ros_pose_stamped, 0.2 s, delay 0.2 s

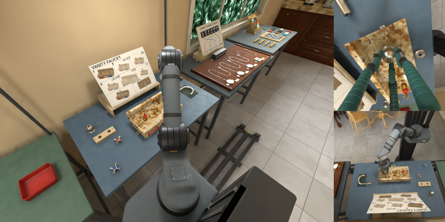R 516 -386 122, 0 -1 -100, -93 -36 0, 40. Base. Camera -3 114 807, 49 -46 -74, -69 -73 0
pose: {position: {x: 0.5159, y: -0.3859, z: 0.1223}, orientation: {x: 0.824, y: -0.566, z: 0.003, w: 0.002}}
gripper: {position: 0.0396}
base: {forward: 0.0000, left: 0.0000, turn_left: 0.000}

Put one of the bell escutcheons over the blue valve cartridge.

pose: {position: {x: 0.5159, y: -0.3859, z: 0.1123}, orientation: {x: 0.824, y: -0.566, z: 0.003, w: 0.002}}
gripper: {position: 0.0300}
base: {forward: 0.0000, left: -0.0001, turn_left: 0.000}
